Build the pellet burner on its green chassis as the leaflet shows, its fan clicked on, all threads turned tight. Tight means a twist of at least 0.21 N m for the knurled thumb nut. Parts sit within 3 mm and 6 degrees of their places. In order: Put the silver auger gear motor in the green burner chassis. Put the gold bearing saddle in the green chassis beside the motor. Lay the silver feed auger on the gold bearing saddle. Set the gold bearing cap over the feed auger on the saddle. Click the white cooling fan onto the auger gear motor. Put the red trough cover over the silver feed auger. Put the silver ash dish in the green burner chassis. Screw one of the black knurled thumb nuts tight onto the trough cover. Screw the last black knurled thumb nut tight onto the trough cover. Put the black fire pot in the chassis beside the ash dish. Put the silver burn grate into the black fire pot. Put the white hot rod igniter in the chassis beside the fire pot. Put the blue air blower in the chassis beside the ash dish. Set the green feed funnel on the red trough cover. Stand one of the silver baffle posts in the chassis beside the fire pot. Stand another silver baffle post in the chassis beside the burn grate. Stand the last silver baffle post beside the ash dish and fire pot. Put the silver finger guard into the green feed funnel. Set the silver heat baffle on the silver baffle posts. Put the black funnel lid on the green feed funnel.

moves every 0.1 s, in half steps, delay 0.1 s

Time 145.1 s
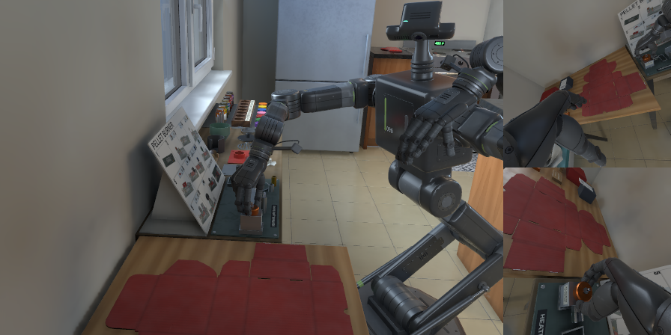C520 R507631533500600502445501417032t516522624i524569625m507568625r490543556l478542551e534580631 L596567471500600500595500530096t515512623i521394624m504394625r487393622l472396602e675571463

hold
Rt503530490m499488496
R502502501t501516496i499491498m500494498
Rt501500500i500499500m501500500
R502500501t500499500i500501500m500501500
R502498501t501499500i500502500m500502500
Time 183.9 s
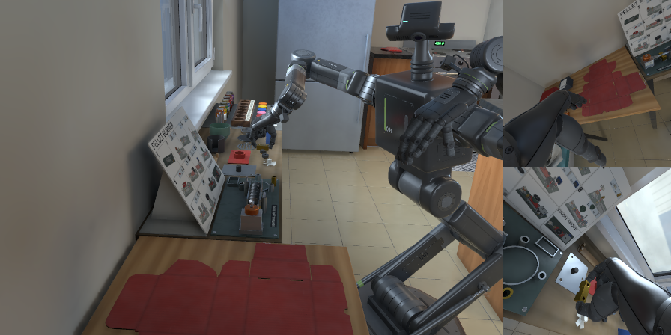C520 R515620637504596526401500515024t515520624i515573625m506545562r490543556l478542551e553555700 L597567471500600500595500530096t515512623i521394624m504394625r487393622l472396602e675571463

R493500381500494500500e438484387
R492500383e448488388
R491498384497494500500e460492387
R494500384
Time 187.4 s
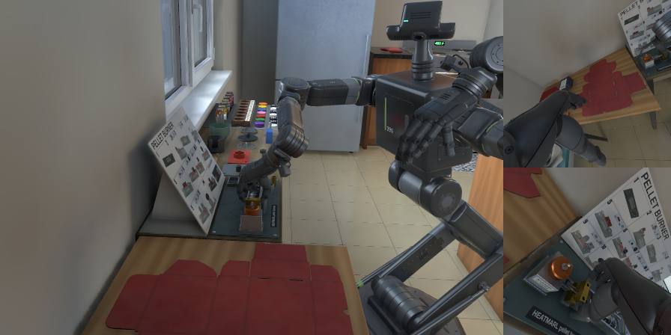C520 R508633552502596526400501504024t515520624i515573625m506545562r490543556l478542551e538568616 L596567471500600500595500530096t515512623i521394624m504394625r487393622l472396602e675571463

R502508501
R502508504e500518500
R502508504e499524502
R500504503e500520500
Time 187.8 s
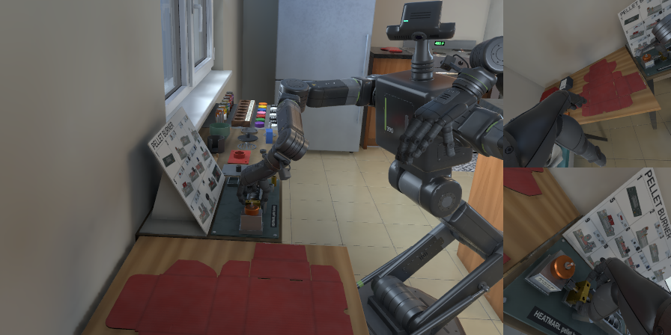C520 R508635551502596526400501504024t515520624i515573625m506545562r490543556l478542551e538570616 L596567471500600500595500530096t515512623i521394624m504394625r487393622l472396602e675571463

R502504501
hold
hold
R500502503t501516497i502484497
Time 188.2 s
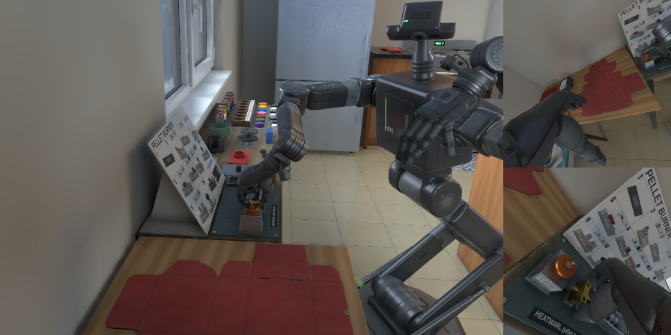C520 R508636551501596526400500504024t514520624i515573625m506545562r490543556l478542551e538572616 L597567471500600500595500530096t515512623i521394624m504394625r487393622l472396602e675571463

R500500503t501506499i501494499
Rt500499500i500501500
R500498503t500499500i500501500
R502492504t500499500i500502500
R502484504t500498500i500502500
R502472501t500495500i500505500m500500501r500499501l500500501
R502466501t500494500i500505500m500499505r500498503l501498503
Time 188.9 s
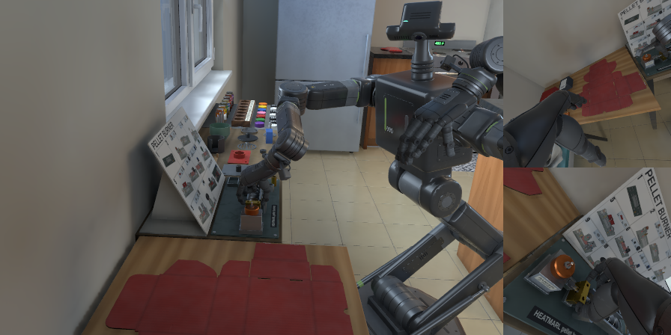C520 R508634552502596526400501504029t514517624i515577625m506545562r490543556l478542551e538571617 L596567471500600500595500530096t515512623i521394624m504394625r487393622l472396602e675571463

R502476501t501496500m500499506r500497504l500499503
Rm500500506r500499506l501498505
R500496503m500500506r500499504l500500503
Rm500500505l500500503
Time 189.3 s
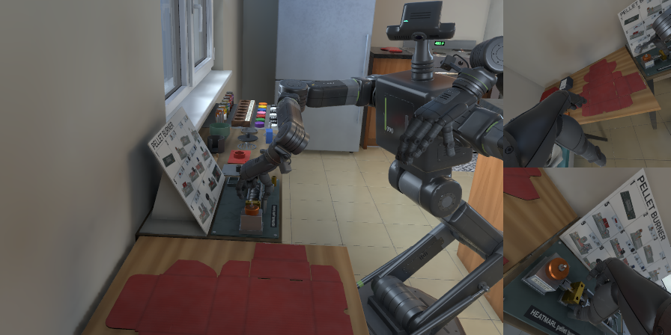C520 R508630552502596526400501504035t515512624i515581625m506544569r490541561l478540555e538570617 L597567471500600500595500530096t515512623i521394624m504394625r487393622l472396602e675571463

Rr500500502l500500502
R502484507t500506500i501494500m500500502r500500503l501499503
R503462515499498502500t500512500i501489500l501499502
R506446542497496500500t500512500i500488500
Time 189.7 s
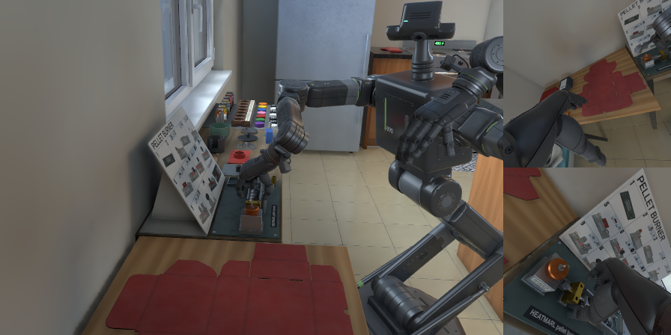C520 R508629552501597526400501504030t515515624i515578625m506544574r490540565l479539559e537568618 L596567471500600500595500530096t515512623i521394624m504394625r487393622l472396602e675571463

R511448580496494499500t500500499i500499500e476464587
R513460614494492500500t500505499i500494499m500500499r500500499l500500499e473468624
R515478634494490500500t500501500i500497500m500500501r500500501l500501500e480478643
R517492643493488499500t500503500m500500501r500500501l500501500e493492654
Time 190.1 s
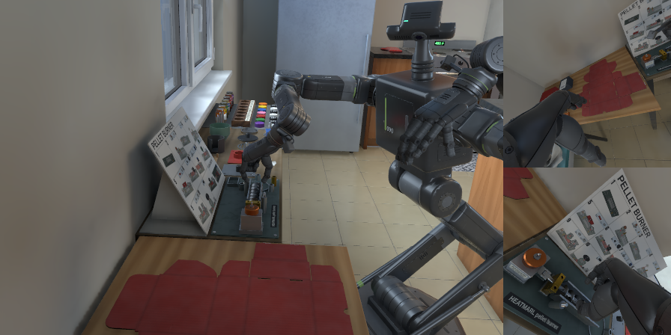C520 R510620568499597523400500499018t515523624i515569625m506544574r490540565l479539559e533562641 L596567471500600500595500530096t515512623i521394624m504394625r487393622l472396602e675571463

R517498643491488498500t500503500m500500501l501500500e507498661
R519498645491486498500t500506499i500493498m500500499r500500499l500500499e525500668
R519498645491486498500t500500501i500499500m500500499r500500499l500499500
R519498645491486498500t500502500i500497500
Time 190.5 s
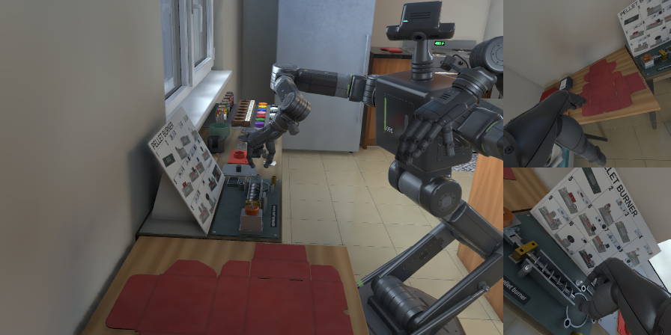C520 R513619596498598517401500490011t515528624i515564624m506544574r490540566l479539559e537562674 L596567471500600500595500530096t515512623i521394624m504394625r487393622l472396602e675570463

R517500646491486498500t500509498i501491498m500500498r500501498l500500498
R519498645491486498500t499500500i500502500m500500501r500500501l501500500
R517498646491486498500t500497501m500500501r500500501
R517500643491486498500l500500501
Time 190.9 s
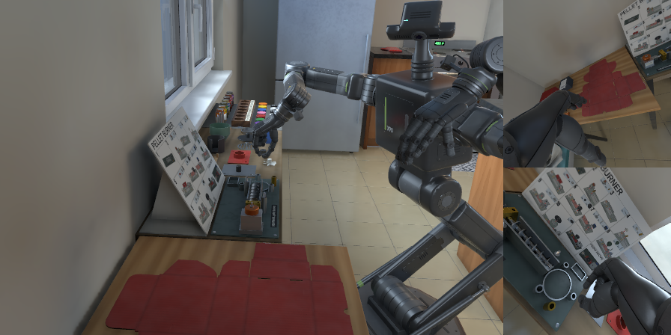C520 R516619620498599511402500481005t515532623i516560624m506543573r490540565l479539558e551565699 L597567471500600500595500530096t515512623i521394624m504394625r487393622l472396602e676571463

R516500645491486498500
R516508645493488496500t500499500
R516520642493488496500e664520569
R513542627493490496500e638522544
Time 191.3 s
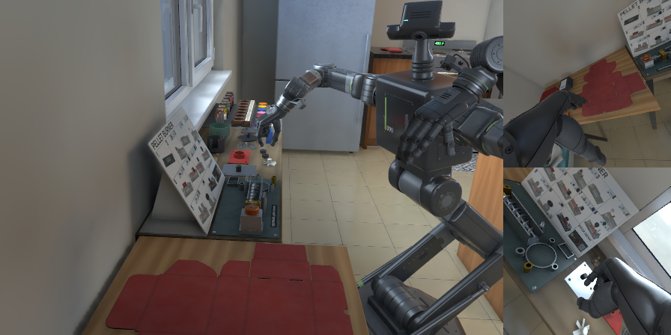C520 R520620648498600505404500472013t515527624i515567625m506544574r490540566l478539559e582569722 L597566471500600500595500530096t515512623i521394624m504394625r487393622l472396602e676571463

R510564603494492498500
R506576570496492499500
R503574539
R500554516
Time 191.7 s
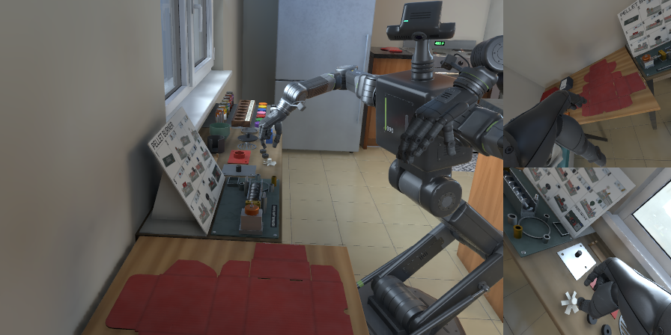C520 R523633670500600500406500465014t515527624i515567625m506544574r490540566l478539559e605571728 L597566471500600500595500530096t515512623i521394624m504394625r487393622l472396602e675571463

R500526503
R498506499500500500500
hold
hold
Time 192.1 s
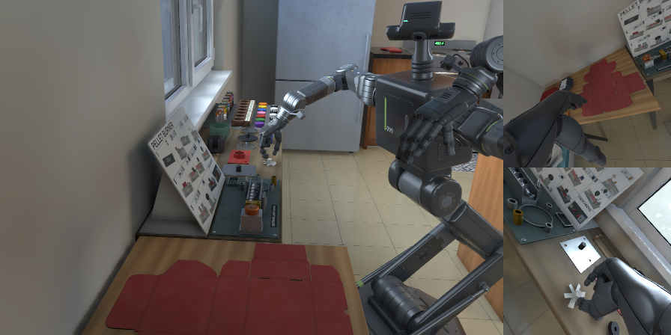C520 R523638671500600500406500465014t515527624i515567625m506544574r490540566l478539559e604571728 L597566471500600500595500530096t515512623i521394624m504394625r487393622l472396602e675571463

R499500502
hold
R500502500
R500510500
R500522500498500499500
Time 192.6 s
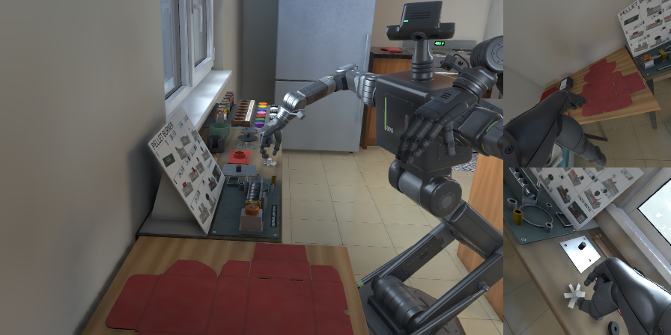C520 R523639671500600500406500465014t515527624i515567625m506544574r490540566l478539559e604571728 L597566471500600500595500530096t515512623i521394624m504394625r487393622l472396602e675571463

R499530502
R498528499
R498518499
hold
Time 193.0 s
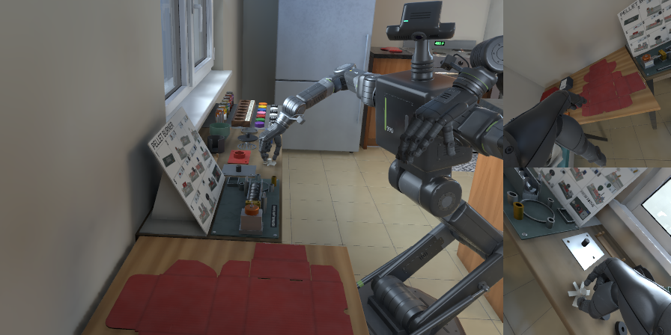C520 R523644671500600500406500465014t515527624i515567625m506544574r490540566l478539559e603571728 L597566471500600500595500530096t515512623i521394624m504394625r487393622l472396602e675571463

hold
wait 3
R497502497
hold
hold
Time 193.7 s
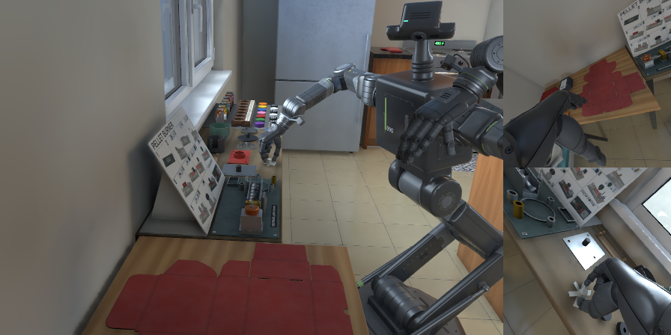C520 R523644670500600500406500465014t515527624i515567625m506544574r490540566l478539559e602571728 L597566471500600500595500530096t515512623i521394624m504394625r487393622l472396602e675571463

hold
R499500502t500503500i500499500
Rt500505500i500496500
Rt500505500
R500500500t500504500i500496500
Rt500504500i500496500
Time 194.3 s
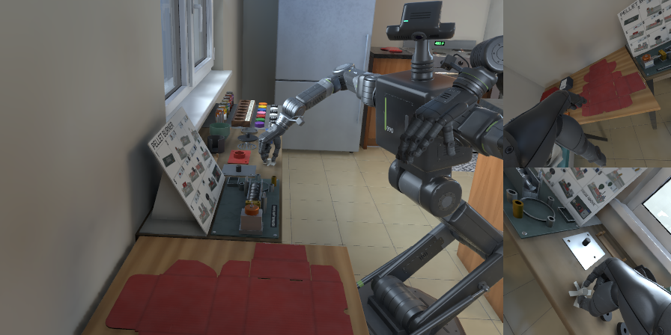C520 R523644671500600500406500465007t515531624i516564625m506544574r490540566l478539559e602571728 L597566471500600500595500530096t515512623i521394624m504394625r487393622l472396602e675571463

R500500500t500504500i500496500
Rt500505500i500498500
Rt500504499i500496499
Rt501508497i502491497m500500497r500500498l501501498
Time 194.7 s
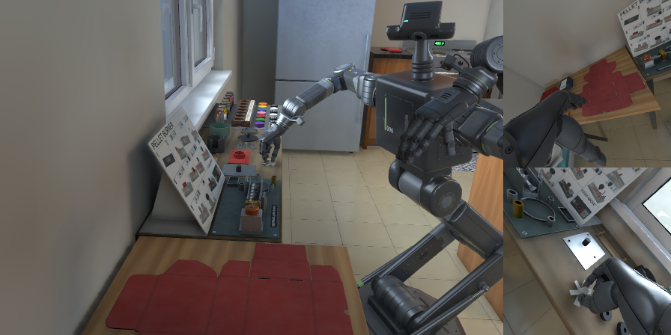C520 R523644671500600500406500465003t515534625i515562626m506544574r490540566l478539559e602571728 L597566471500600500595500530096t515512623i521394624m504394625r487393622l472396602e675571463

Rt501512495i502487495r500500497
Ri502488496m500500497r500500497l501500497
Rt501513496i502488496m500500497r500500497l500500498
Rm500500497r500500497l500500498
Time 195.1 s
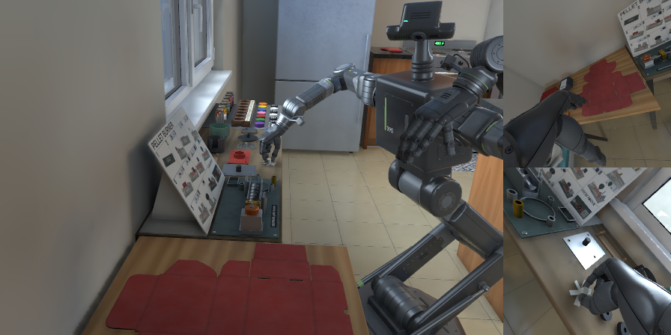C520 R523645671500600500406500465002t515534624i516560625m507544571r490540563l479540557e602571728 L597566471500600500595500530096t515512623i521394624m504394625r487393622l472396602e675571463

R498494499m500500497r500500497l500500498
R498476499
R497454495m500500497r500501497l500501498
R496428486
